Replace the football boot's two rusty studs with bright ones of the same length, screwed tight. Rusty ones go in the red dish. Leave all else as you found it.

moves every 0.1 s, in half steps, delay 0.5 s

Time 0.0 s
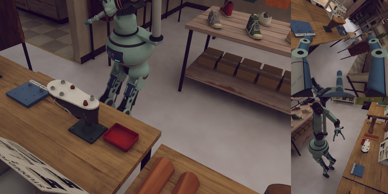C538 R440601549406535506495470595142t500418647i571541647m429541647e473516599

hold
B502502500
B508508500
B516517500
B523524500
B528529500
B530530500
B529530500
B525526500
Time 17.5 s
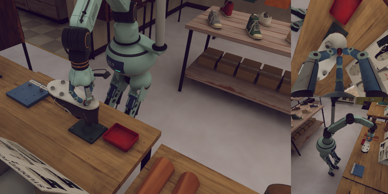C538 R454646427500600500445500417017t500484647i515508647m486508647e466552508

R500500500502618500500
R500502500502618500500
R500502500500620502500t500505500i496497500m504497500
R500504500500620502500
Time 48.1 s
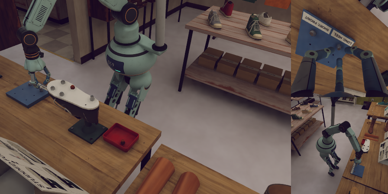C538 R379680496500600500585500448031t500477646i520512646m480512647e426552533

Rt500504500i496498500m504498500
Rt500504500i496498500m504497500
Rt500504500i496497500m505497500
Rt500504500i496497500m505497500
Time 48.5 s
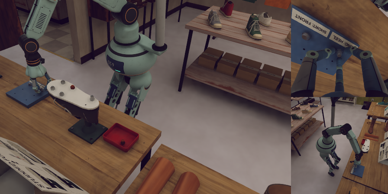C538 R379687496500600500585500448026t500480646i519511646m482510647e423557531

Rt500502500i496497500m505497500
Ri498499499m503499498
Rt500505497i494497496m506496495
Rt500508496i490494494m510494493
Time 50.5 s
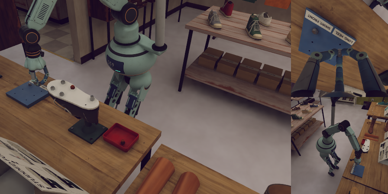C538 R379674496494600495586503449010t500487646i512507646m490506646e429546535

R576420433491454522500
R587438425497448518500
R595454415503442514500
R599468412508440510500
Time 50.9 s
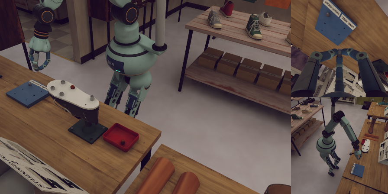C538 R385648491473593476590515458010t500487646i512507646m490506646e448528548

R597482409514438509500
R599494408518436507500i491493495m509495495
R601502406520434505500
R599506410522436503500
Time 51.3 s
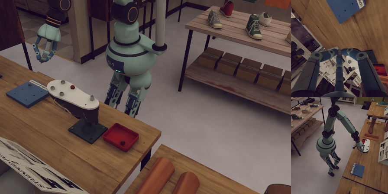C538 R401630476468586459595529488010t500487646i512507646m490506646e462521556

R589510417526444501500
R581512423528452501500
R568518432534462499500
R556524444538472497500
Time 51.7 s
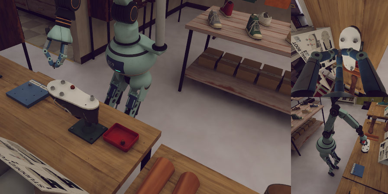C538 R423625456481588457587535534010t500487646i512507646m490506646e465522550

R544532458534482497500
R533540469528488499500
R519540481518492499500
R510538488510496498500
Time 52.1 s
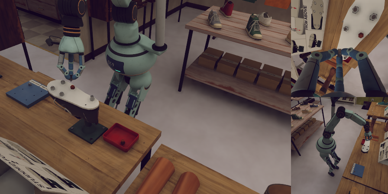C538 R443627438495595470564526572010t500487646i512507646m490506646e465530534

R504528496
R500518498
R500508500500500500500
R500504500
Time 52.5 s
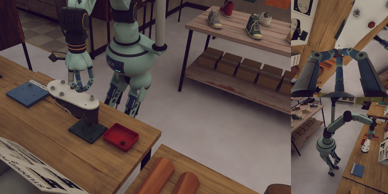C538 R453634429499600495552505585010t500487646i512507646m490506646e466545515

hold
hold
hold
R502510500
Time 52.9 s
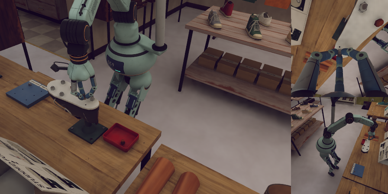C538 R454640427500600499550500587010t500487646i512507646m490506646e466550510

R504520502
R504522500
R502518500
R500514500
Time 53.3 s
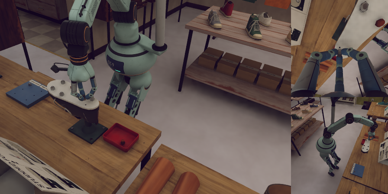C538 R454641427500600500550500587010t500487646i512507646m490506646e466551510

R500510500
R500508500
R500508500
hold
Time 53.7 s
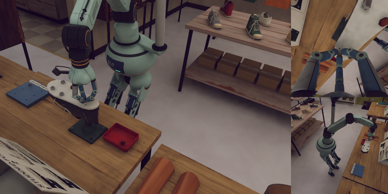C538 R455644427500600500550500587010t500487646i512507646m490506646e466551509

hold
hold
R498502500502550502500t500509496i489493494m509494495
R498502500502600502500m510494494
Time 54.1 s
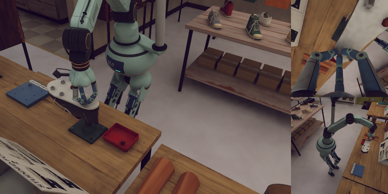C538 R455647427500600500550500587010t500487646i512507646m490506646e466552508

R500502500500618500500t500509495m510493494
R500502500500620500500
R500502502500618500500
R500502502500618500500
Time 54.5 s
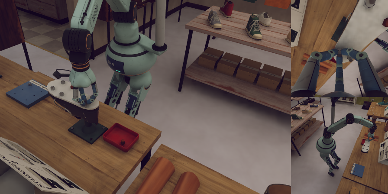C538 R455647427500600500554500584010t500487646i512507646m490506646e466552508

R500502502502620500500
R500502502502618500500
R500502502502618500500
R502502502500620500500
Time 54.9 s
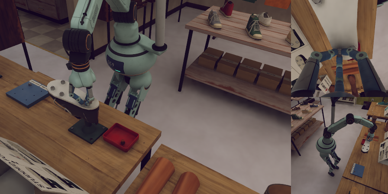C538 R455647427500600500599500512009t500487646i512506646m490506646e466553508

R502502502500620502500
R502502502502622500500
R502502500502620500500
R502502500500620500500
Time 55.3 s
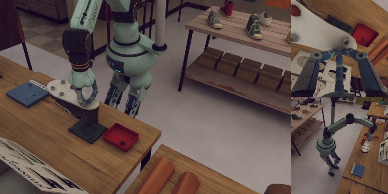C538 R454647427500600500564500423009t500487646i512507646m490505646e466553508

R502502500500618500500
R502502500500620500500
R502502500500622500500
R502502498500618502500
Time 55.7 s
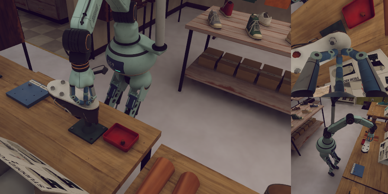C538 R454647427500600500490500400009t500487646i512507646m490506646e466553508

R502502498500618500500
R502502498500618500500
R502504498500620500500
R502504498500620500500t500507497i492495495m507495496
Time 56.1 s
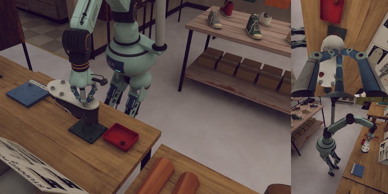C538 R454647428500600500416500446009t500487646i512507646m490506646e466553508

R500502498500620500500t500502499i497498499m503498499
R500502498500604502500t500499500i501500500m499500500
R498496498500520500500t500498500i502501500m498501500
R498490500500432500500
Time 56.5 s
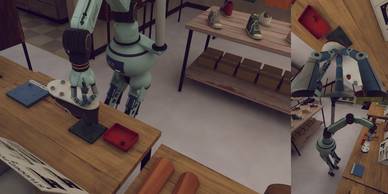C538 R454647428500600500405500531009t500487646i512507646m490506646e466553508

R498490500500388500500
R500496500500380500500m499501500
R500500500500380498500t500499500m498501500
R500500500500382498500
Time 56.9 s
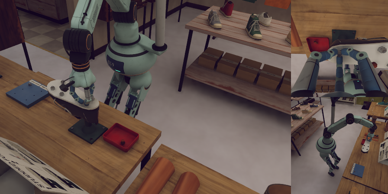C538 R455647428500600500452500588012t500486646i513507646m489507647e466552508

R500500500500380500500m499501500
R500500500500382500500t500499501i501501501
R500500500500382498500
R500500500500380498500
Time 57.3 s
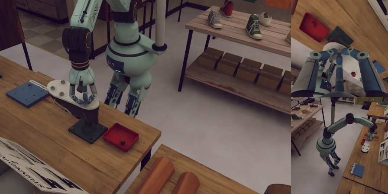C538 R454646428500600500404500526014t500485646i514508646m487507646e466552509

R500500500500380500500m499500500
R500500500500382500500
R500500500500380498500
R500500500500380498500
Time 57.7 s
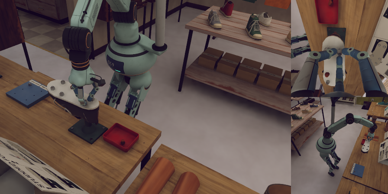C538 R454646428500600500426500433017t500483647i514508647m486508646e466552509

R500500500500382500500
R500500500500382500500
R500500500500380500500
R500500500500380498500
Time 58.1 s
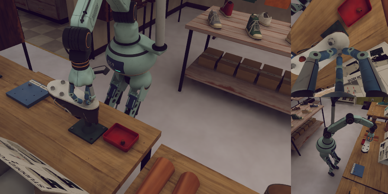C538 R454646428500600500496500400018t500483647i515509647m485508646e466552509

R500500500500382498500
R500502500500380500500
R500502500498382500500
R500502500498380500500t500505500i495497500m504498500
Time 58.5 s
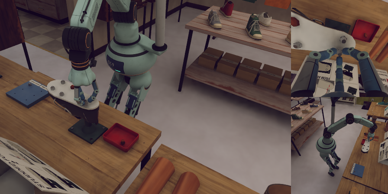C538 R454646428500600500575500434018t500483647i515509647m485508646e466552509

R500504500500380500500
R500506500500390500500t500506500i495497500m504498500
R500504500500432500500t500501500i495497500m501500500
R500502500500476500500t500503499i496497498m503499499
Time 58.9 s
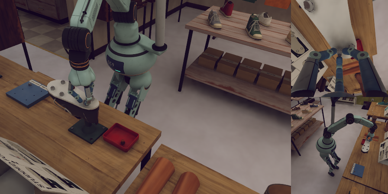C538 R454646428500600500598500518018t500483647i515509647m485508646e466552508

Rt500507497i492494495m509496496
Rt500511495i488492492m513494493
R500502500500510500500t500511494i488492492m514493492
R500502500500550500500
